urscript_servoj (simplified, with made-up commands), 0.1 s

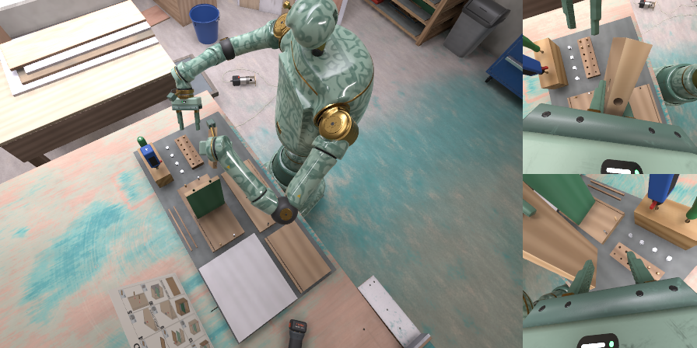R joints 55 33 -48 95 105 -86 6, 518 -77 203, 13 65 -75, 91 -38 -18, 60. L joints 57 35 -46 112 113 -104 -8, 446 79 253, 6 -56 -82, -97 16 -18, 16. Torso joints 370. Base. Camera 467 673 1183, -16 -42 -89, -96 28 4
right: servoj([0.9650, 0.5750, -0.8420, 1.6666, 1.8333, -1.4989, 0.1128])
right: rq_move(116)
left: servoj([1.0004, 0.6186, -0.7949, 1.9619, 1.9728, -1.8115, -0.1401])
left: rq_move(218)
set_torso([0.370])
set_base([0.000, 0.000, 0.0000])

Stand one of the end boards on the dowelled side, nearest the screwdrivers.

right: servoj([1.0197, 0.4620, -0.9115, 1.5700, 1.6911, -1.5285, 0.0390])
left: servoj([1.1318, 0.5234, -0.8715, 1.8031, 2.0152, -1.9631, -0.3492])
left: rq_move(255)
set_base([0.000, 0.000, 0.0001])
